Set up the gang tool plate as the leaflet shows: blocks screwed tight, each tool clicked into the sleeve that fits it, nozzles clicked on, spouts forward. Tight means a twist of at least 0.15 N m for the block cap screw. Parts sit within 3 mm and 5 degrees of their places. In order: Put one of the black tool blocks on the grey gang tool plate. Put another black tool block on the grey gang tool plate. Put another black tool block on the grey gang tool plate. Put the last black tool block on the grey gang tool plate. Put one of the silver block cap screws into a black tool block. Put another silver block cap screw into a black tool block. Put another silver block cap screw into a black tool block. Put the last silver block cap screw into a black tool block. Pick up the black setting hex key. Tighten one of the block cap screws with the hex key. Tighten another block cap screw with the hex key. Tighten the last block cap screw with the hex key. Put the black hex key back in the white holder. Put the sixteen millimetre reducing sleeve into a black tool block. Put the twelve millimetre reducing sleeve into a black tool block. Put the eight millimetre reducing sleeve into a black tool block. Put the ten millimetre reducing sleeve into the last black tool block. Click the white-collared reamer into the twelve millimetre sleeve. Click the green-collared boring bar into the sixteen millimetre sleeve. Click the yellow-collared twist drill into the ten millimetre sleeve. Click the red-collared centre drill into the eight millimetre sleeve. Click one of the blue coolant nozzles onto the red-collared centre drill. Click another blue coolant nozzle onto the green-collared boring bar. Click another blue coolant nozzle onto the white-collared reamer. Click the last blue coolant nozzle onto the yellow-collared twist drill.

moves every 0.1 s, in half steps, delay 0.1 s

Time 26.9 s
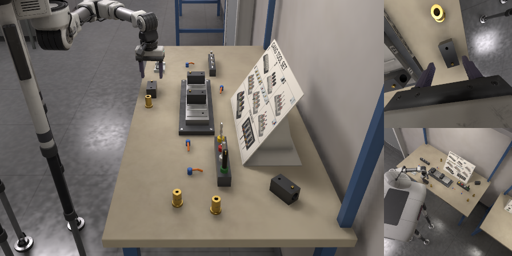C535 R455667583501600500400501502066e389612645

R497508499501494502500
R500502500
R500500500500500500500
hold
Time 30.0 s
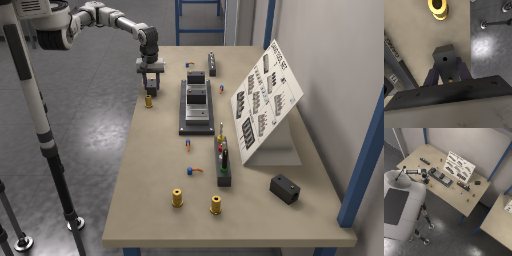C535 R456676583500600500401499490040e390616645

R537430488502448499500e543478494
R558440482499440498500e559480489
R569452478499436498500e572476483
R575460476500438500500
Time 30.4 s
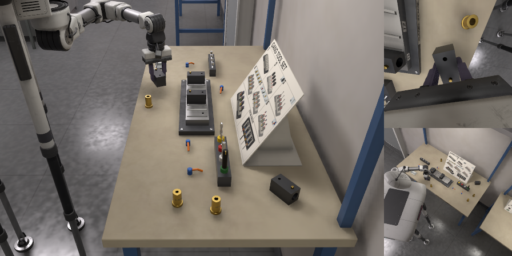C535 R467664579500600500415500448040e402611642

R579468476500438500500
R581476475501436497500
R583484473501436497500
R583492473499438498500
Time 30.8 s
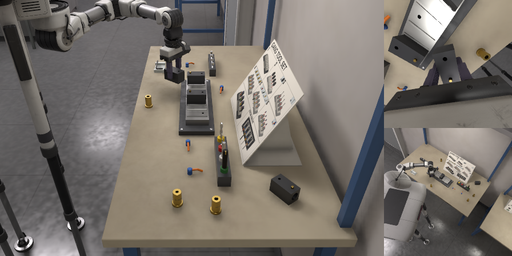C535 R485659573500600500449500414040e419606635

R578502474499440498500
R570510477502444499500
R553516483502454499500e541512471
R536522489501464497500
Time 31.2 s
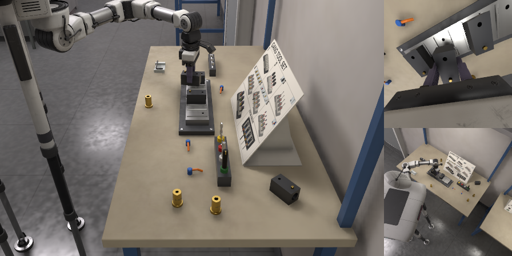C535 R500662568499600500488500401040e431607626

R520520494499476498500
R508512497500486500500
R501502502
R498496501500498500500
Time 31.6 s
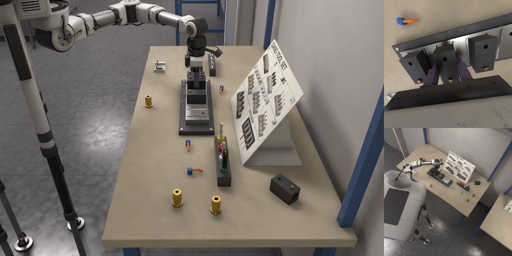C535 R503666567500600500500500400040e433609625

hold
hold
hold
R497500499
R497504499499498498500
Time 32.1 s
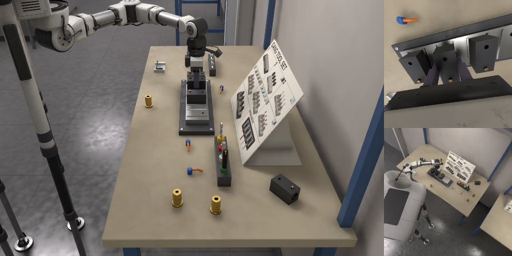C535 R502667567499600500501500400040e433610625

R497506499
R500504500
R500504500
R500504500
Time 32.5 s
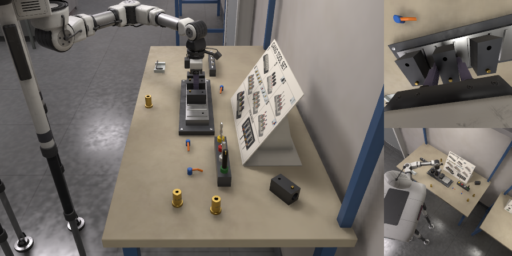C535 R502669567500600499502499400040e433611625

R500502500
R500500500
hold
hold
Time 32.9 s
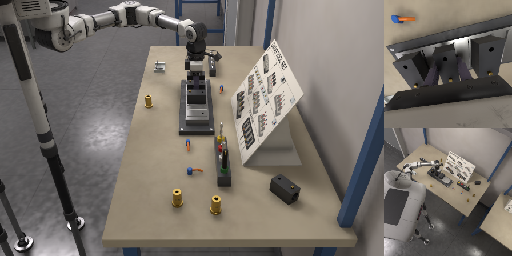C535 R502670567500600499502499400040e433612625

R499502498500500500516
hold
hold
hold
hold
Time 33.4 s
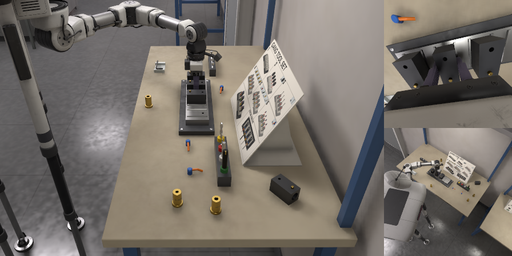C535 R502670567500600499502499400050e433612625

hold
hold
hold
R501482502
R501462502
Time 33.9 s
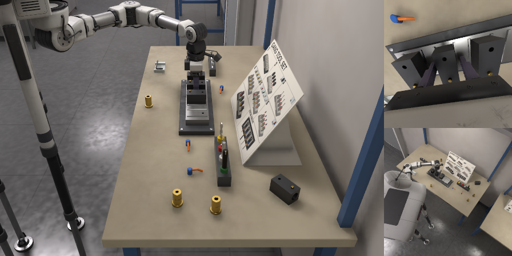C535 R502669567500600499502499400056e433611625

R500444500
R500436500500502500500
R500446500
R500468500
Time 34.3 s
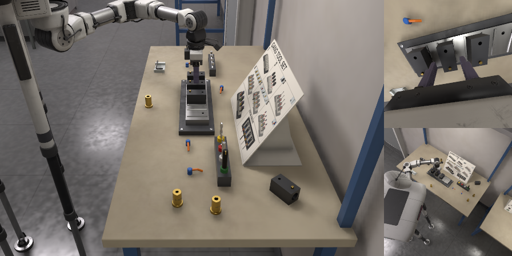C535 R502657567500600499501499400056e433605625

R500486500
R500496500
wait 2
B500499500
B501494500
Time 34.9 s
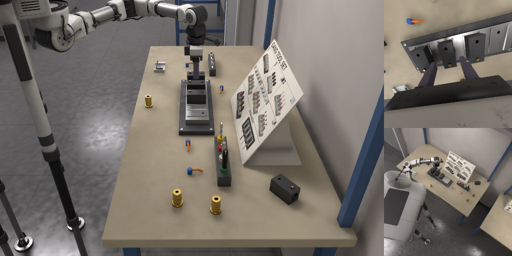C535 R502655567500600499501499400056e433604625

B501488500
B502482500
B502477500
B503472500
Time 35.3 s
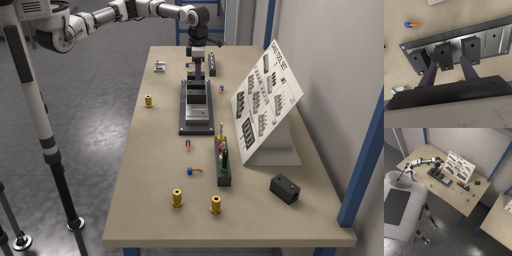C535 R505655562500600499501499400056e437604619

B503468499
B503465499
B504462500
B504460500
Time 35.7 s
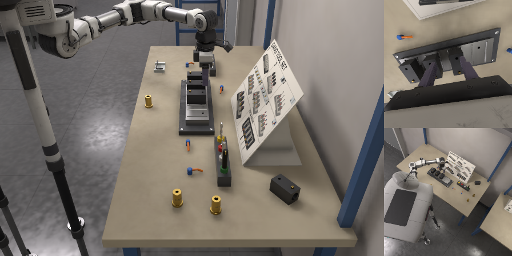C535 R513655549500600499501499400056e445604605

B504459499
B504459499
B504460500
B503462500
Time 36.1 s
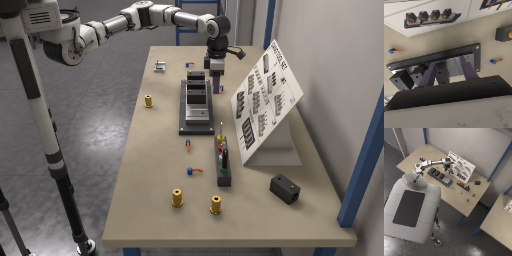C535 R522655533500600499500499400056e454604590

B503465499
B503469499
B503472500
B502477500
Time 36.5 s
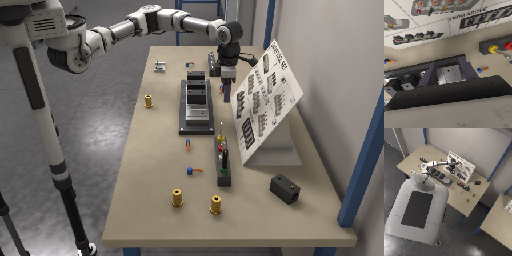C535 R530655520500600499500499400056e462604577

B502482500
B501488500
B501494500
hold
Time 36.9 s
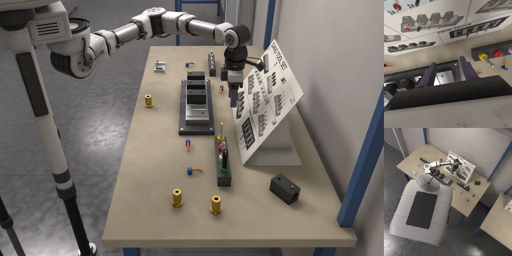C535 R534655514500600499500499400056e465604572

hold
hold
hold
R497500499500500500510
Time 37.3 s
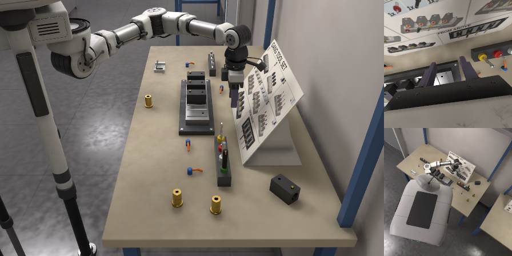C535 R534655514500600499500499400056e465604572

R486496497500504500500
R474490488500510500500
R466484458500516500500
R469482425500524500500
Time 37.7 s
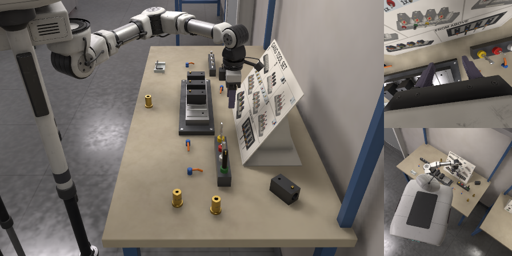C535 R530654512500600499495499400066e464603573

R489486400500528500500
R507494389500530500500
R524502385500532500500
R532506387500532500500
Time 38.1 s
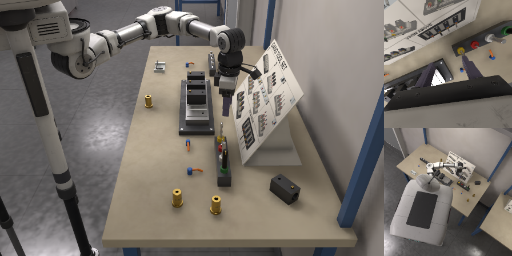C535 R528651490500600499474499404066e477601560

R541508389500532500500
R547512392500532500500e561514402
R552516396500532500500
R556520398499530498500
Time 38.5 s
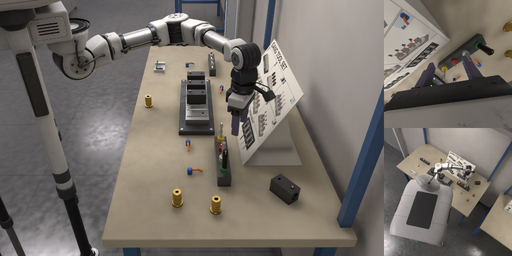C535 R537653465499600500451499413066e490602538

R564524403499530498500
R570530408499532498500
R573536421501530497500
R574540434501528497500
